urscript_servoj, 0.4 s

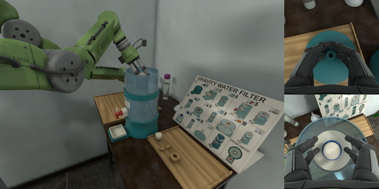R joints -35 -9 66 61 102 128 -79, 543 -31 300, 47 -30 -83, -55 -84 0, 70, tips 18 -43 146, 18 43 147, -18 43 146, -18 -43 146. L joints 2 24 12 41 38 -55 63, 698 143 45, 52 -28 -81, -47 -88 0, 0, tips 19 5 147, 18 -7 147, -18 -23 146, -18 19 146. Torso joints 786. Base. Camera 160 -473 471, 58 70 -42, 77 -64 1
servoj([-0.6145, -0.1550, 1.1551, 1.0689, 1.7821, 2.2376, -1.3794]) # right
rq_move(114) # right
set_thumb([0.018, -0.043, 0.146]) # right
set_index([0.018, 0.043, 0.147]) # right
set_middle([-0.018, 0.043, 0.146]) # right
set_ring([-0.018, -0.043, 0.146]) # right
servoj([0.0287, 0.4260, 0.2070, 0.7077, 0.6619, -0.9593, 1.1048]) # left
rq_move(255) # left
set_thumb([0.019, 0.005, 0.147]) # left
set_index([0.018, -0.007, 0.147]) # left
set_middle([-0.018, -0.023, 0.146]) # left
set_ring([-0.018, 0.019, 0.146]) # left
set_torso([0.786])
set_base([0.000, 0.000, 0.0000])

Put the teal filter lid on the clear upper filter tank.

servoj([-0.5724, -0.1195, 1.2721, 1.0010, 1.7151, 2.3637, -1.5048]) # right
rq_move(113) # right
set_index([0.018, 0.043, 0.146]) # right
servoj([0.0291, 0.3010, 0.3518, 0.8416, 0.6707, -1.1313, 1.2304]) # left
set_thumb([0.019, 0.005, 0.145]) # left
set_index([0.018, -0.005, 0.145]) # left
set_middle([-0.018, -0.019, 0.145]) # left
set_ring([-0.018, 0.015, 0.145]) # left
set_base([0.000, 0.000, -0.0001])
